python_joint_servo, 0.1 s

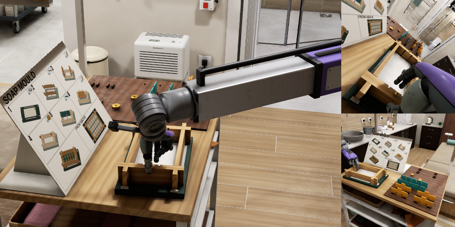R joints -17 87 298 -31 -106 119, 781 123 76, 1 2 -100, -26 -96 -2, 42, tips 15 19 122, 24 76 123, 6 76 123, -9 31 78, -18 32 70. Torso joints 699. Base. Camera 880 1364 851, -11 -89 -45, -99 11 1
arm.servo_j([-0.300, 1.521, 0.298, -0.542, -1.843, 2.079])
arm.gripper.move(0.042)
arm.move_thumb(0.015, 0.019, 0.122)
arm.move_index(0.024, 0.076, 0.123)
arm.move_middle(0.006, 0.076, 0.123)
arm.move_ring(-0.009, 0.031, 0.078)
arm.move_little(-0.018, 0.032, 0.070)
torso.move(0.699)
base.move(0.000, 0.000, 0.000)

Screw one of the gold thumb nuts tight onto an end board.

arm.servo_j([-0.260, 1.553, 0.289, -0.572, -1.823, 1.981])
arm.gripper.move(0.043)
arm.move_thumb(0.015, 0.020, 0.122)
arm.move_index(0.023, 0.076, 0.122)
